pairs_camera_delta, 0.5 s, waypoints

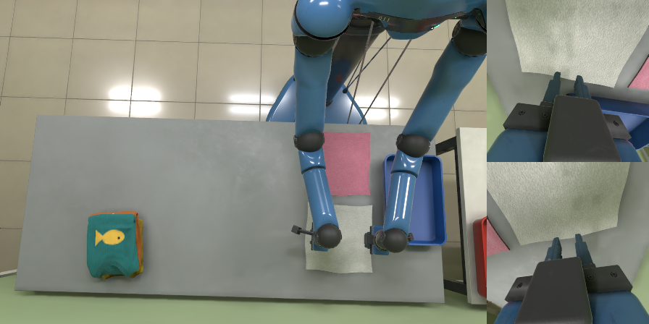R 258 273 1359, -1 21 98, -7 98 -21, 29. L 458 286 1358, -1 21 98, 7 -98 21, 29. Base. Camera 1452, 1 -17 -99

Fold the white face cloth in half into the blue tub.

R: position x=+2 y=+6 z=+51 rotation rx=+2.0 ry=+0.0 rz=+0.0 | L: position x=-2 y=+7 z=+50 rotation rx=+2.3 ry=+0.1 rz=+0.0 | base forward=+0 left=+0 turn_left=+0.0
